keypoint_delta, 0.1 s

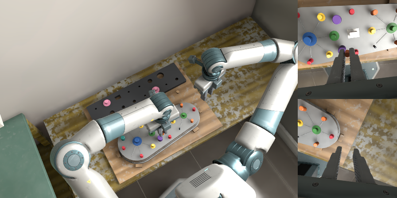R 157 1142 581, 1 100 0, 73 0 69, 28. L -32 1180 433, -1 100 -1, 87 1 49, 11. Base. Camera 1292, -7 89 44, 100 8 0

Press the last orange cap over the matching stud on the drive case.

R500500500500500500500500500 L552502522490499499514500504 B500500500
